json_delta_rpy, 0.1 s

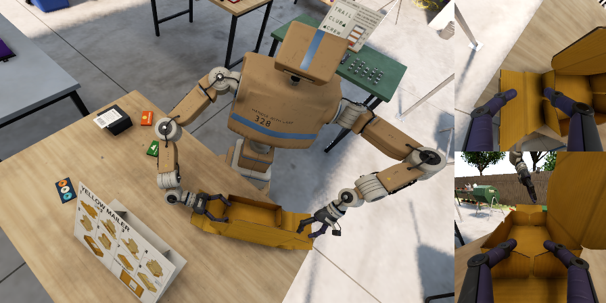R 451 -119 76, 1 99 -16, 100 -1 0, 45, tips 0 -31 146, 0 30 147. L 474 212 119, 43 -31 -84, 1 -94 35, 45, tips 0 31 146, 0 -31 146. Base. Camera 721 -193 952, -54 1 -84, -20 97 15

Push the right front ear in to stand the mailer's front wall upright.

{"right": {"grip": 0.40}, "left": {"position": {"x": -1.7, "y": 23.3, "z": -7.5}, "rotation": {"roll": -2.2, "pitch": 2.3, "yaw": -1.0}}}
